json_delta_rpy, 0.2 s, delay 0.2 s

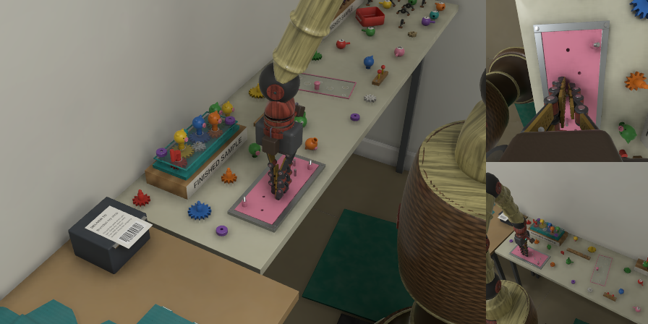R 482 60 28, -1 0 -100, 97 -26 -1, 4. Base. Camera 247 1080 931, 23 -75 -62, -96 -28 -2

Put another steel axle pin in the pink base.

{"arm": {"position": {"x": 0.3, "y": 0.0, "z": 1.3}, "grip": 0.15}}
